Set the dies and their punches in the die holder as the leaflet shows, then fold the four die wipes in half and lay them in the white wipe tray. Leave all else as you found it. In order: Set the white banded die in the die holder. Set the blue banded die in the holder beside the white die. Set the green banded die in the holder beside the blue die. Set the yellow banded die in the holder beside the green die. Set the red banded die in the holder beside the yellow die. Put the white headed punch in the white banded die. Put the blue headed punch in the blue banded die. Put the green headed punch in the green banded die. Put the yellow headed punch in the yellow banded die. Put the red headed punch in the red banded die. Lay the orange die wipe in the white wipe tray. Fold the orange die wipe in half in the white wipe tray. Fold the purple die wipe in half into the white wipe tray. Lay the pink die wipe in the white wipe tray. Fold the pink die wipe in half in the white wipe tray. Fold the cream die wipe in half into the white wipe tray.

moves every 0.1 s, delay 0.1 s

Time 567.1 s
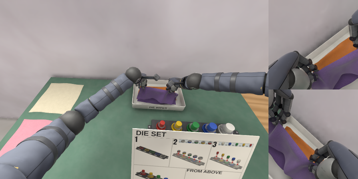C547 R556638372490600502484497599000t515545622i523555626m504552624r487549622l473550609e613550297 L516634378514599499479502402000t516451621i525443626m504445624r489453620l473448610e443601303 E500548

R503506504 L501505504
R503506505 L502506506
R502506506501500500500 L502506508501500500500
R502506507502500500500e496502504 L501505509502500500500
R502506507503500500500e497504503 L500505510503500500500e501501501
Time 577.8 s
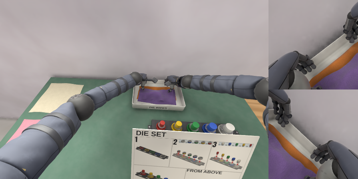C547 R560649393491599513484485598046t514517624i521577625m504578625r487578622l472580609e602561305 L519649398515598511478514403046t515484624i521422625m504422625r487422622l473420610e453586312 E500548

R502483501t501496500i500503500m500503500r500503500l500503500 L499484500i500497500m500497500r500497500l500497500e492494503
R501482500i500503500m500503500r500503500l500503500 L500483499t500504500i500497500m500497500r500497500l500497500e493494503
R502483498499500500500t500497500e505488497 L499483498e491495503
R503484497498501500500t500497500i500503500m500503500r500503500l500503500e508491495 L499484496499500501500t500503500i500497500m500497500r500497500l500497500e491494503
R503485494497502500500 L499485493498500502500e492493503
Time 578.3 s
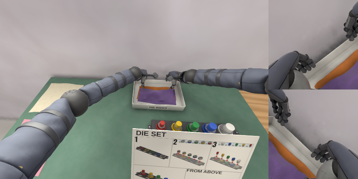C547 R561640393491599512485487598054t515512624i521581625m504582625r487582622l472584610e604554304 L519640397514598511478514403055t514488624i521418625m504418625r487418622l472415610e448583314 E500548

R504485492497503499500t500497500i500503500m500503500r500503500l500502500 L498486491497500502500t501502500i500497500m500497500r500497500l500498500
R504486491496504499500e509492494 L497486490496500502500
R504487491496504500500t500497500i500503500m500502500r500503500l501502500e511497492 L497487490497500502500t500503500i500498500m500498500r500498500l500498500
R504487490496503500500i500502500 L498486490497500503500t500502500
R505487491497503499500t500498500i500502500m500502500l500502500 L498487490497500503500t500502500i500498500m500498500r500498500l500498500
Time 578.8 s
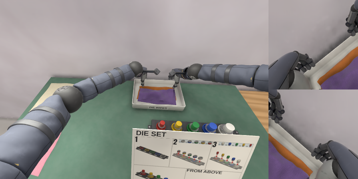C547 R564632388493600506491493599062t515508624i521585625m504585625r487586622l473588609e609550300 L517632392510599505478507403061t515491624i521415625m504415625r487415622l472412609e444580315 E500548

R504488492497502499500l500501500 L499489492497500502500
R503491494497502500500 L498491494497500501500t500501500
R501494496 L499493496
R500497498 L499497497499500501500
L500499498
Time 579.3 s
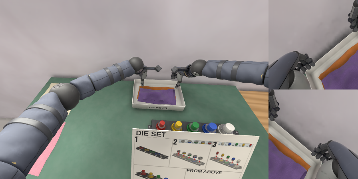C547 R565628385493600503494497600064t515507624i521586625m504586625r487586622l472589609e611547299 L517628389507600501478503402064t515492624i521414625m504414625r487413622l472412610e442578316 E500548

R501499500
hold
hold
hold
B500500504
B500500512
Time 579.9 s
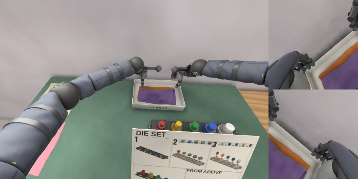C547 R565628385493600503494497600064t515507624i521586625m504586625r487586622l472589609e611547298 L517628388507600501478503403064t515492624i521414625m504414625r487413622l472412610e442578316 E500548

B500500522
R498500500 L498500501 B500500530
R497500500 L497500501 B500500538
B500500545
B500500552
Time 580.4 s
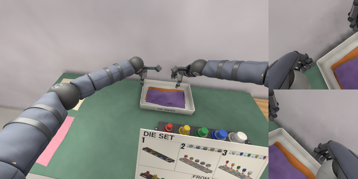C547 R565628385493600503494497600064t515507624i521586625m504586625r487586622l472589609e611547298 L516628389507600501478503402064t515492624i521414625m504414625r487413622l472412610e442578316 E500548

R499500500 L499499499 B500500558
B500500564
R498499500 L498500500 B500500569
B500500573
B500500576
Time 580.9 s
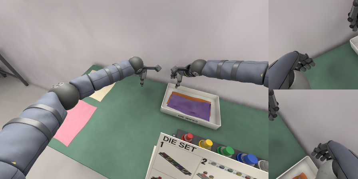C547 R565628385493600503494497600064t515507624i521586625m504586625r487586622l472589609e611547299 L516628389507600501478503402064t515492624i521414625m504414625r487413622l472412610e442578316 E500548

B500500579
B500500581
B500500581
B500500580
B500500579
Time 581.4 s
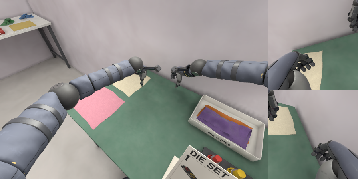C547 R565628385493600503494497600064t515507624i521586625m504586625r487586622l472589609e611547299 L516628389507600501478503402064t515492624i521414625m504414625r487413622l472412610e442578316 E500548

B500500577
B500500574
B500500570
B500500565
B500500559
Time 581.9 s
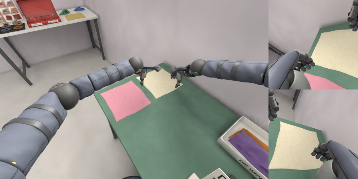C547 R565628385493600503494497600064t515507624i521586625m504586625r487586622l472589609e611547299 L516628389507600501478503403064t515492624i521414625m504414625r487413622l472412610e442578316 E500548

B500500553
R501500499 B500500546
L501500499 B500500538
L502500499 B500500530
R502500500 B500500522
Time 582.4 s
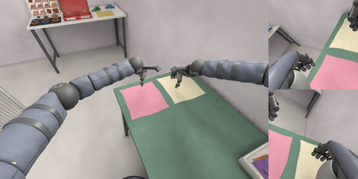C547 R565628385493600503494497600064t515507624i521586625m504586625r487586622l472589609e611547299 L516628388507600501478503403064t515492624i521414625m504414625r487413622l472412610e442578316 E500548

B500500514
R502500499500501500500 L502499500
hold
R501499499500500500500
hold
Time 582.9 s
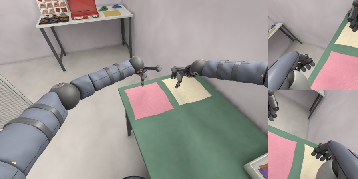C547 R565628384493600503494497600064t515507624i521586625m504586625r487586622l472589609e611547298 L517628388507600501478503403064t515492624i521414625m504414625r487413622l472412610e442578316 E500548

L499500500
R499500500
hold
hold
hold
R499500499500499500500l500501500 L499500498500499500500l500498499
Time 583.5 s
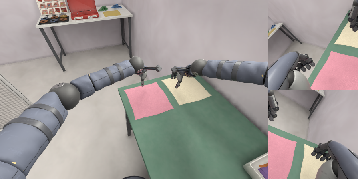C547 R565628384493600503494497600064t515507624i521586625m504586625r487586622l472589609e611547298 L517628389507600501478503403064t515492624i521414625m504414625r487413622l472412610e442578316 E500548

R497501499500498500500t500501500r500499500l500498500 L498501495500498500500t500499500i500501500r500502500l500501500
R495502498500496500500t500506500i500497500m500499500l500498500 L495502491500496500500t500494500i500503500m500501500
R492502497501494500500t500504500m500497500r500497500 L494502487501494500500t500496500i500504500m500503500r500503500l500499499
R490503495501492500500t500508500i500496500r500496500l499499499 L492503482501492500500t500492500i500504500r500503500l499500499
R488504494500490500500t501518498i500491499m500494499r500494500l499498499 L490505477500490500500t501482498i500510499m500506499r500505500l499502498
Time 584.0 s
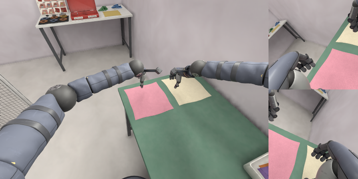C547 R562629383493600503485496599057t515512624i521583625m504584625r487584622l473583611e611547299 L514629383507600503487504401056t515488624i521417625m504416625r487416622l474417611e438580314 E500548

R487505494500489500500t500503500i500496500m500495500l499503498 L489505476500489500500t500498500i500504500m500505500l499497498
R487505495501489501500t500509499i500494500m500496500r500495500l500496498 L489505477501490500500t500492499i500506500m500504500r500506500l499504498
R487505494501489501500t499495501i500498501l500503499 L489505477501490501500t499505501i500501501r500503500l500498499
R487504494501490500500t500503500i500497500r500496500l500494500 L490505477500490501500t500497500i500502500r500505500l500506500e492505496
R489503495501492500500t501512498i500493499m500496500 L492504480500491500500t501487498i500507499m500504499r500503500
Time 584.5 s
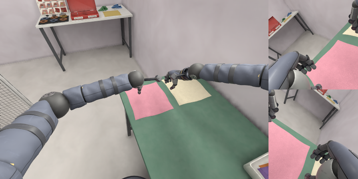C547 R555632380492600503465495594042t515520624i521576626m504579625r487577622l472582609e610548300 L508632370506600506507505400042t515480624i521424626m504421625r487423622l473419609e431585311 E500548

R492503496500493500500t500501500i500498500m500499500 L494503484500493500500t500501500i500502500m500505500l500505500
R495502498500495500500t500504500i500496500m500498500r500499500 L495503490499495500500t500501500i500501500m500501500
R497501499500497500500t499492501i500502500m500497500 L497502495499497501500t499508502i500497501m500502501
Rm500497500 L499500497500499501500
Ri500502500 Lt500502500i500499500
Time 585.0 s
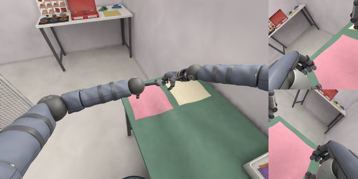C547 R552633379492600502458495590036t515522624i521573625m504575625r487575622l472577609e609549300 L506633365505600506516505401039t515480625i521426626m504425625r487425622l472423609e430587310 E500548

L500500500
hold
R500501500
R500502500 L500501500
R499503501 L500503501
R499506502 L499507502
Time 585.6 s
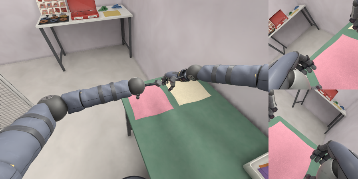C547 R552634379492600502458495590039t515520624i521574625m504574625r487575622l472577609e609549300 L505634365505600506516505401039t515480624i521426625m504426626r487425622l472423609e430588310 E500548

R499510503t500501500r500499500l500499500e494504505 L499510504t500499500i500501500m500501500r500501500
R498514505t500499500e492505507 L498514505t500500501
R498516506 L498517506
R498517507t500499500 L498518507
R498518507500501501500 L498518507l500501500e502503498
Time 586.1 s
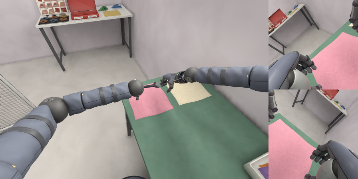C547 R551640382492600502458495590039t515520624i521574625m504574625r487574622l472576609e605553304 L505640368505600506516505401038t515480625i521427625m504427626r487426622l472423609e431590309 E500548

R498518506t501505500i500498500m500499500e492517505 L498518506
R498518506t501500500i500501500m500501500 L498517506t500500499
R499518506t501504500i500498500m500499500 L498518506500501499500
R498518505501500500500t500498500i500501500 L499518505
R499519504 L499518504
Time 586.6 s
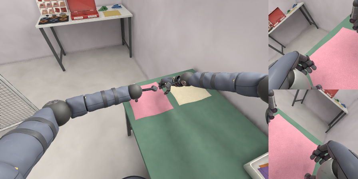C547 R550650385491600502458495591036t515522624i521573625m504574625r487574622l472576609e600561306 L504650371506600506515505401038t515480624i521427625m504427625r487426622l472424609e432593308 E500548

R500518503 L499518503
R500515502 L499516501
R500512501i500499500 L500512501
R499508500 L500508500
R499505500 L500505500
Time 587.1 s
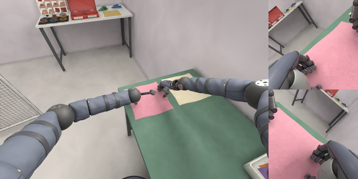C547 R550659386491600502458494591038t515520624i521573625m504573625r487574622l472576609e597568306 L504659373506600506515505401038t515480624i521427625m504427625r487426622l472424609e434596306 E500548

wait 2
Lt500499501
hold
L499501500
R500502500 L499502500
R500504500 L499503500
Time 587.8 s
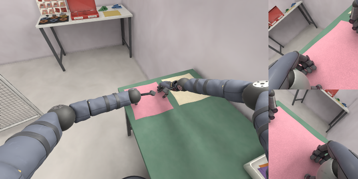C547 R550659386492600503458494591038t515520624i521573625m504573625r487574622l472576609e597568307 L504659373506600506515505401038t515480625i521427625m504427625r487426622l472424609e435596306 E500548

R500506500t499500501
L500504501
R500506500 Lt500501499
L500505501
hold
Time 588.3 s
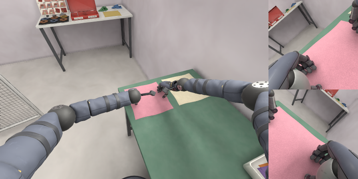C547 R550659387491600503459494591037t515520625i521573625m504573625r487574622l472576609e597569307 L504659373506600506515505401037t515479624i521427625m504427625r487426622l472424609e435597307 E500548

Rt500503500i500497500m500497500r500496500l500497500 Lt500497500i500503500m500503500r500504500l500503500
R500507500t501508499m500499500r500494500l500494500 Lt501492499i500504499m500503499r500506500l500506500
Rt500503499m500498500r500497500l500498500 Lt500498501i500503500m500503500r500503500l500502500
R500507501t501510498i500497499m500499500r500495500l500495500 L499504502t501491499i500505499m500503499r500505500l500505500
Rt500501500i501500500m500501500r500500499l501500500 Lt502479495i499510498m500506499
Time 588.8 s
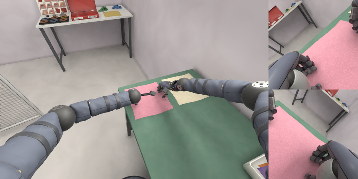C547 R550660387492600502459494591033t515522624i521570625m504571625r487570622l472572609e597569308 L504660373506600506515505401032t514477624i521430625m504430625r487430622l472428609e435597307 E500548

Rt501509499i500497500m500499500r500496500l500496500 L499505503t501495500i500501500m500501500r500503500l500503500
Rt500499500i500499500m500497500r501500500l500499500 Lt500501501i500499501m500501501r500499500l500499500
R500507501t501509499i500497500m500498500r500497500l500497500 L500503502t500506502i500497501r500504500l500504500
Rt502523495i500491498m500495499l500497500 L500504501t500499500i500503500m500501500
Rt500506499i500499500m500499500 L500505500t500498500i500505499m500501500r500505500l500505500
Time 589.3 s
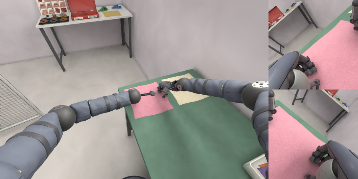C547 R550660387492600502459495591032t515521624i521567625m504569625r488566622l472569610e597569307 L504660373506600506515505401017t516467623i521433625m504434625r487435622l472433609e435597307 E500548

Rt502520495i499493498m500495499r500497500l500497500 Lt500500501i500503500
R499505503t499496502i500505502m500501501r500502500l500503500 L500506501t500502501r500502500l500502500
Rt500495501i500501501m500498500r501500500l500501500 Lt500501500m500502500
R500505502t500507499i500498500m500498500r500497500l500497500 L499506501t501495499i500504499m500504500r500502500l500502500
R500507501t502523492i500486496m500492498r500494500l500494500 Lt501493499
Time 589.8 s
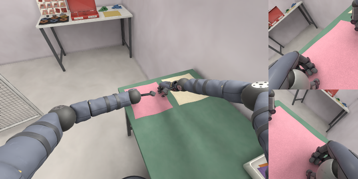C547 R550660387491600503458494591021t515529623i521565625m504566625r488566622l472568610e597569307 L504660373506600507515506401015t515465622i521437625m504434625r488439622l472437609e435597306 E500548

Rt503529489i499484494m500492497 L499505501t501494499
R500507501t500501500i500501500m500500501 Lt501493498i500504499m500505499r500501500l501501500
Rt500501500i500498500m500498500r500497500l500497500 Lt501487494i500508497m500507498r500502500l501502500
R500500500500500500500t500490505i501504502m500504503r500500501l500498500 L500500500500500500500t499509503i500497502m500498501r500498500l500498500
Rt501507498i500497499m500501501 Lt499504502i500497501m500500501r500501500l500501500
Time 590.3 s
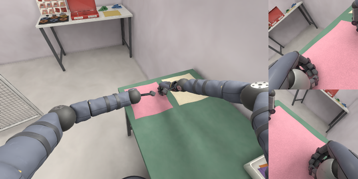C547 R549660387491600503458493591001t516542620i521556623m504559623r487558621l472561610e597569307 L504660373506600507515506401000t517454619i521444623m504439624r488441622l473439609e435597306 E500548

Rt502518492i499491496m500496499r500499500l500499500 Lt500496500i500502500m500501500
Rt503523489i499487495m500494498r500498500l500498500 Lt502483493i499509497m500505499r500503500
Rt502518491 Ll500502500
R500501500t499484506i501506502m500505503r500501500l501500500 Lt499514504i500495502m500499501r500499500l499500500
R500502500r500506500l501505500 L500501500m500496502r500495500l500496500
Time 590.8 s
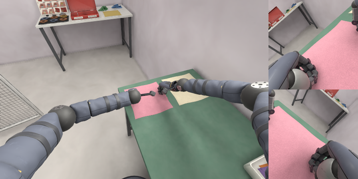C547 R549660387491600503458493591000t515549619i520557624m504555622r487557622l472559610e597569307 L504660373506600507515506401000t516452619i520443624m504442623r488443622l472440609e435597306 E500548

R500503499t500484505r500507500 L500503500
R500505499t500489502m500506502 L500505501m500496502r500497500
R500506499t500489503m500505502r500501500 L501506500t499509502
R500507499t500488503m500506502r500499500 Lt500509502m500496502
Rt500486503 Lt500511502
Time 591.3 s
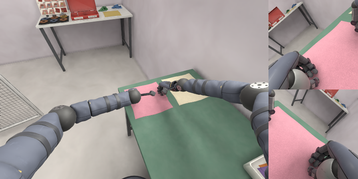C547 R549660388491600504459493591006t515539622i521562625m504559624r487564622l473564610e596570307 L504660374506600507515506401007t515462623i521439626m504440624r487438622l472436609e436597306 E500548

Rt500486503m500505502r500499500 Lt500512503
Rt500485503 Lt500513503m500495503
Rt501484504m500505503 Lt500513503
R501508498t501483504 Lt500514503m500494503
Rt501482504 Lt500515503
Rt501482503m499505502 Lt500515503m500493502
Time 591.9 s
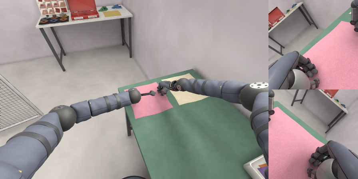C547 R549660388491600504459492591010t515536623i521562625m504561625r488562622l473564610e596570307 L504660374506600508515507401009t515464623i521439626m504440625r487438622l472436609e436597306 E500548

Rt501481503 Lt499516503
Rt501480503 Lt499517503m500493502
Rt501480503m500506502
Rt501479503l500501500 L501506498t500518503
R502507496 L501505498t500519503
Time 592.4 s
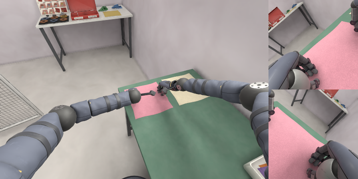C547 R549660388491599504459492591013t515534623i521562625m504563626r488562622l473564610e596570307 L504660374506600508515507401013t515465624i521439626m504436626r487438622l472436609e436597306 E500548

R502505496498500499500t500478503i500501500m500505501r500501500l500501500 L501503498498500500500t500520503i500498500r500499500l500499500
R502502496497500499500t500479503 L501500497497500500500
R502500495497500499500t500478501i500503500m500505500r500503500l500503500 L501498496t500519501i500497500m500496500r500497500l500496500
R503498495497500499500m500501499 L501496496498500500500m500500499r500497500l500497500
R503497496t499487499i500505500m500501499r500505500l500505500 L501495496498500500500t499508499i500495500m500499498r500495500l500495500
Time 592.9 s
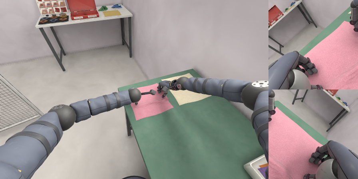C547 R550659386492600500459497591039t516513626i521564625m504569626r487565622l473567610e597568307 L504658372506600504515503401037t515486626i521436626m504431627r487435622l472433609e435596306 E500548

R501496498t499501499m500499499 Lt500495499m500500499
R500498498500500499500t499510499i500506500m500503499r500506500l500506500 L500499499t500491499i500494500m500497499r500494500l500495500
R500499499t500513499r500504500 L500499499t500490499r500496500l500496500
R500499499t500507499i500505500m500505500r500505500l500506500 L500499498t500497499i500495500m500495500r500494500l500494500
R501499498 L500500498
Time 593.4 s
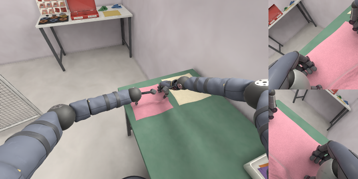C547 R550658385493600499459498591036t515520625i521571625m504571625r487572622l473574610e598567306 L504657372506600503515502401035t515479625i521429626m504429625r487428622l472426609e435596306 E500548

R501499498t500497500i500505500m500505500r500505500l500505500 L501500498t500504500i500495500m500495500r500495500l500495500
R501500498r500504500 L501500498i500496500m500496500
R501500498t500495500i500506500m500506500r500506500l500505500 L501500498t500505500i500494500m500494500r500495500l500495500
R501500498 L500500498m500496500
R501500498t500494500i500506500m500506500r500506500l500506499 L500500497t500506500i500495500m500495500r500494500l500494500
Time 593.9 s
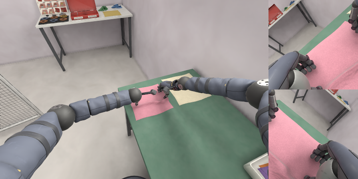C547 R551658384493600499459498591048t515516624i521578625m504579625r487579622l473581610e599566306 L504657371506600503515502401048t515484625i521422626m504421625r487421622l472419609e434596306 E500548

R501500498 Li500496500
R501500498t500494500i500505500m500505500r500505500l500504500 L501500498t500506500i500494500m500495500r500494500l500494500
R501500497 L501500498t500505500i500496500m500496500l501497500
Rt500494500i500505500m500505500r500505500l501502501 L501500498t500508500i500495500m500494500r500495500l501495499
R501500498r500504500 L500500498
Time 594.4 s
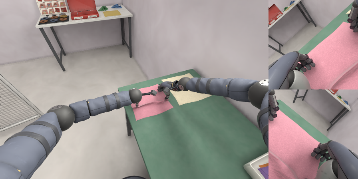C547 R551658383493600499459498591061t515509624i521585625m504585625r487585622l473587610e600565306 L505657369506600503515502401062t515492625i521415626m504415625r487414622l473412609e434596306 E500548

R501500498t500494500i500506500m500506500r500506500l500504499 L500500498t500507500i500494500m500494500r500495500l500495499
R500500498l499505498 L500500498t500503500i500496500
R500500498t500494500i500506500m500506500r500506500l499507497 L501500498t500504500i500494500m500494500r500494500l500496499
R501500498 L501500498l500497499
Rt500494500i500505500m500505500r500505500l500507497 L501500498t500505500i500495500m500495500r500494500l500496498
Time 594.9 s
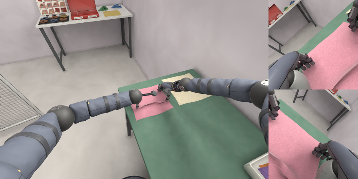C547 R552658382493600499459498591077t515501624i521593625m504593625r487593622l473591609e601565305 L505657368506600503515502401077t515499625i521407626m504407625r487407622l473406607e434597306 E500548

R500500498l499507497
R500500498t500495500i500505500m500505500r500505500 L500500498t500505500i500495500m500495500r500495500l500495498
R501501498m500504500l499506497 L500501498
R501502498t500496500i500504500m500504500r500504500l499506497 L500503498t500504500i500496500m500496500r500496500l499494497
R501505498l499506497 L500505498
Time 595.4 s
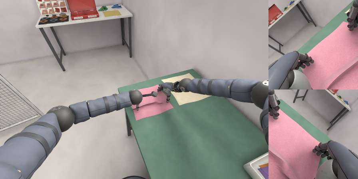C547 R552658381493600499459498591090t515494624i522599625m504599625r487599622l473595607e601565305 L505658368506600503515502401090t515506625i521401626m504401625r487400622l473402606e434597305 E500548

R501506499m500502500r500502500l499506497 L501506499m500498500
R500505500 L500505500
R500505499 L500503500
hold
hold
